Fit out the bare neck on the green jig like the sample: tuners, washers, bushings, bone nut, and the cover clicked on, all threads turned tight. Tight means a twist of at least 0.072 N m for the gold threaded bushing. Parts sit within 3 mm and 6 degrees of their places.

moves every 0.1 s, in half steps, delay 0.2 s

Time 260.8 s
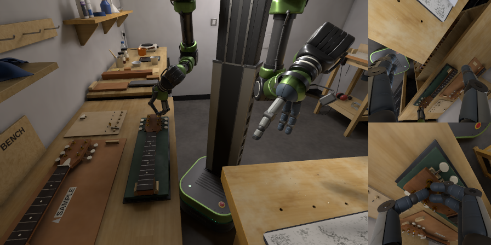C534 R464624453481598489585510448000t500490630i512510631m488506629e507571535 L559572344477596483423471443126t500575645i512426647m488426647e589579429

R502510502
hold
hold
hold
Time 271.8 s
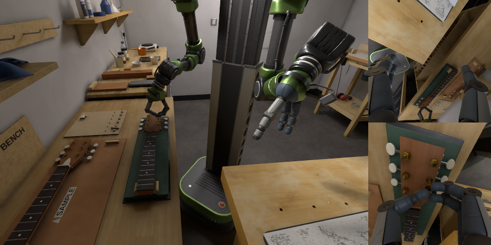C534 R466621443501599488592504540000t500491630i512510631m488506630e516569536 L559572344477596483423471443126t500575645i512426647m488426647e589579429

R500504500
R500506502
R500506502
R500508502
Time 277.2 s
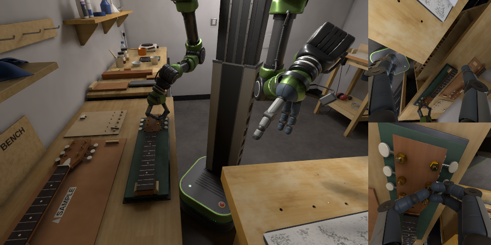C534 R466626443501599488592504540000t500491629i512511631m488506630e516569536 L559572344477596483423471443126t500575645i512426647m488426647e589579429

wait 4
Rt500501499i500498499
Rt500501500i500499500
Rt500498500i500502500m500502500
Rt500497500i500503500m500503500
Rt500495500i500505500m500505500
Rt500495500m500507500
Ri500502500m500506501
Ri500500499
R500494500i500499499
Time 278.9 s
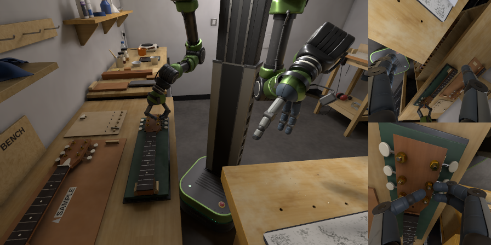C534 R466626443501599488592504540013t500484629i512515631m488514631e516569536 L559572344477596483423471443126t500575645i512426647m488426647e589579429

R502488502
hold
R500496502
hold
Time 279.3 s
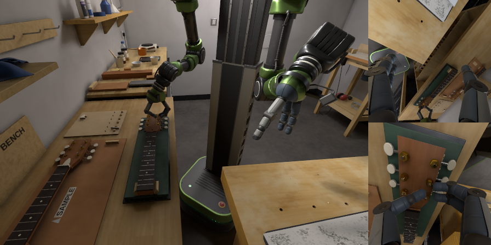C534 R466623443501599488592504540012t500485629i512514631m488514631e516569536 L559572344477596483423471443126t500575645i512426647m488426647e589579429

hold
R500498500
R500490500e502490498 L500488502e500490500
R500476500e502476498 L500474502e500476500
R500462502e502462500 L500462502e500462500
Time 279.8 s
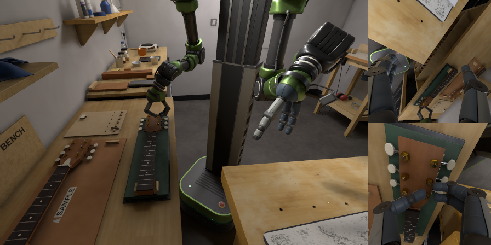C534 R466622443501599488592504540012t500485629i512514631m488514631e516569536 L559571344477596483423471443126t500575645i512426647m488426647e589579429

R502462502e502460500 L502462502e500460502
R502472502 L502474502e500472502
L502486502
hold
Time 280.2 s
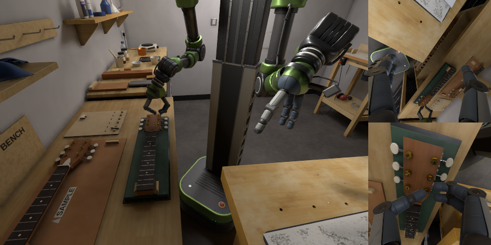C534 R466617443501599488592504540012t500485629i512514631m488514631e516563536 L559566344477596483423471443126t500575645i512426647m488426647e589574429

hold
hold
hold
R500500502 B498500500
B489501500
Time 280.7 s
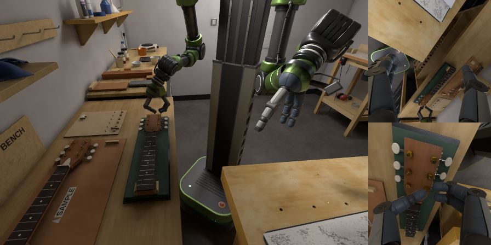C534 R466616443501599488592504540012t500485629i512514631m488514631e516563536 L559565344477596483423471443126t500575645i512426647m488426647e589573429

B477502500
B463504500
R507494510498498500500 B452505500
B443506500
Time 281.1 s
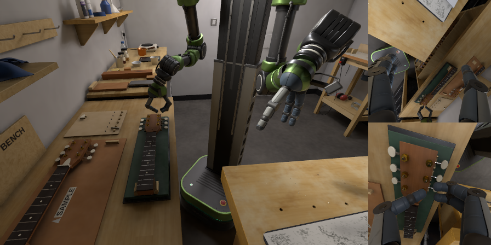C534 R469617447501599488592504540012t500485629i512514631m488514631e519563539 L561566348477596484423472443126t500575645i512426647m488426647e592573432

B437506500
R502500500500500500500 B434506500
B435506500
B439506500
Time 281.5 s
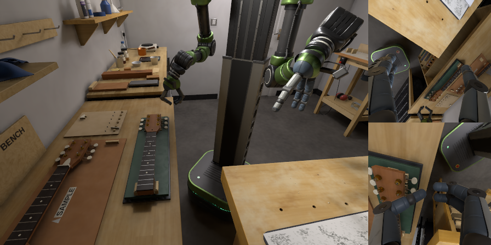C534 R488616470501599487591504540012t500485629i512514631m488514631e539562562 L581565371476596483423471443126t500575645i512426647m488426647e611573455

B444506500
B452505500
B462504500
B475502501
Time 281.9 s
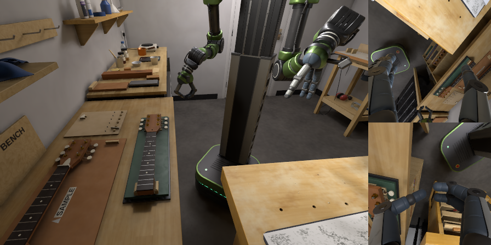C534 R504616488501599487591504540012t500485629i512514631m488514631e555563580 L597565389476596483423471443126t500575645i512426647m488426647e627573473

B488501500
hold
hold
hold
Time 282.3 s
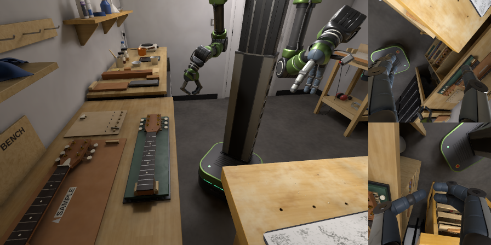C534 R509616493501599487591504540012t500485629i512514631m488514631e559563585 L602565395476596483423471443126t500575645i512426647m488426647e631573478

hold
hold
hold
hold
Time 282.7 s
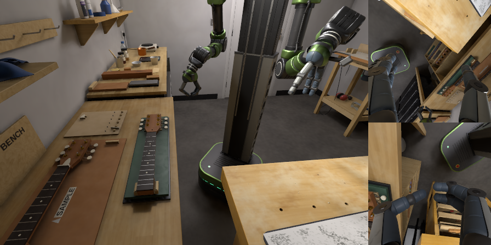C534 R508616492501599488591504540012t500485629i512514631m488514631e559563585 L601565393477596483423471443126t500575645i512426647m488426647e631573478

hold
hold
R494482494
R487466487502498500500
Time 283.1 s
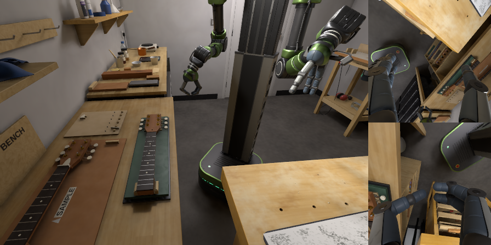C534 R508616492501599488591504540012t500485629i512514631m488514631e559563585 L601565394477596483423471443126t500575645i512426647m488426647e631573478

R460462459504492498500
R432472430506488498500
R410482406510484497500
R398490395510484497500
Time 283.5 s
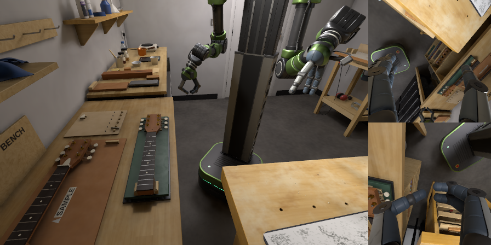C534 R503612488502599489590503543012t500485629i512514631m488514631e557566577 L601565394477596483423471443126t500575645i512426647m488426647e631573478

R395494391512482497500
R395494391510482497500
R397494393510482497500
R397492393510482497500
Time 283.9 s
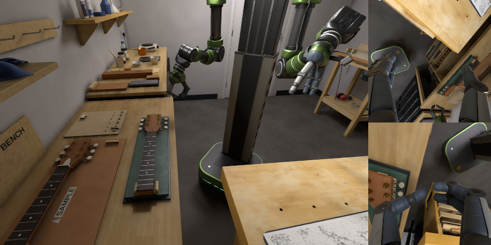C534 R487611470505600496586497551012t500485629i512514631m488514631e546573552 L601565393477596483423471443126t500575645i512426647m488426647e631573478

R396494395510482497500
R397494393508482497500
R397494393506482498500
R398498395502484500500
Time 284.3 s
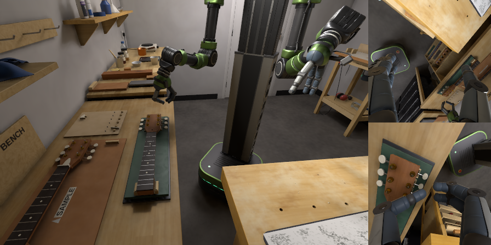C534 R471610454508600503580492559012t500485629i512514631m488514631e530572531 L601565393477596483423471443126t500575645i512426647m488426647e631573478

R410518406494486508500
R427542423489488511500
R453562451498492504500
R474570474508494495500
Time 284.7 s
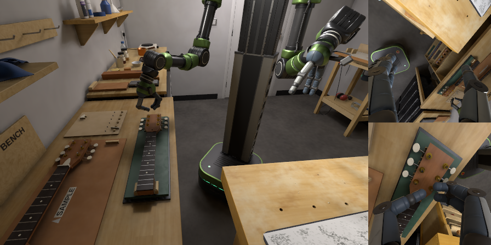C534 R455612438506600503575493566012t500485629i512514631m488514631e518566516 L601565393477596483423471443126t500575645i512426647m488426647e631573478

R491560491513498489500
R498544498511500491500
R500526502
R502512502502500498500
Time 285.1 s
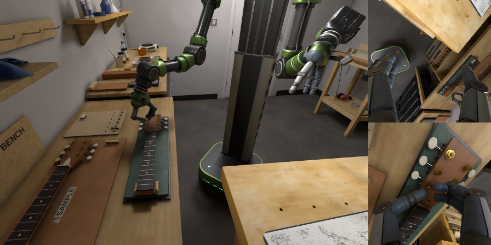C534 R452622434509599508573488567012t500485629i512514631m488514631e514562511 L601565393477596483423471443126t500575645i512426647m488426647e631573478

hold
hold
R502500502
hold
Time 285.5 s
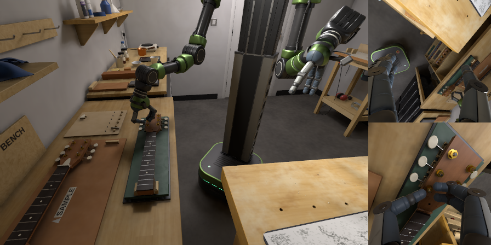C534 R452624434511599509573486567012t500485629i512514631m488514631e513561509 L601565393477596483423471443126t500575645i512426647m488426647e631573478

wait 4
R502498504
R502496504
hold
hold
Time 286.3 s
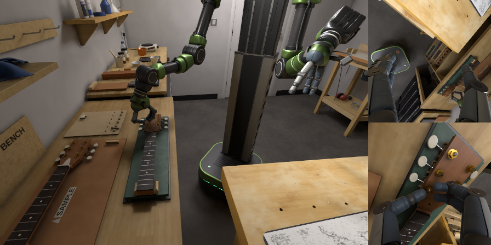C534 R452624435510599509573486567012t500485629i512514631m488514631e513561509 L601565393477596483423471443126t500575645i512426647m488426647e631573478

hold
R502504504
R502510504
R502514504
R502512504t500504500i500496500m500496500
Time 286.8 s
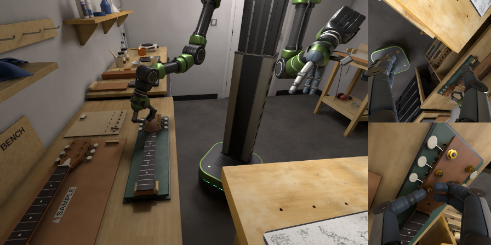C534 R452624435510599509573486567012t500485629i512514631m488514631e513562509 L601565393477596483423471443126t500575645i512426647m488426647e631573478

R502510502t500505500i500495500m500495500
R502506502500502500500t500505500i500495500m500495500
Rt500505500i500495500m500495500
R502500502500508500500t500499500i500495500m500499500
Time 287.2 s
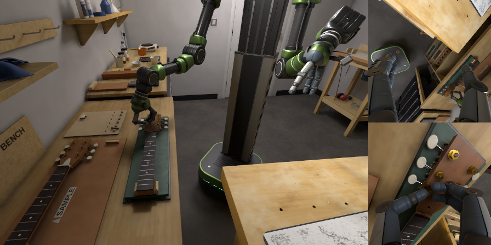C534 R452627435511599509573486567004t500490629i512510631m488510631e513562510 L601565393477596483423471443126t500575645i512426647m488426647e631573478

R502500504500532500500t500499500i500495500
R504502506500562500500t500503498i500499499m500497498
R506500506500598500500t500505498m500497498
R508500504502622502500m500496498
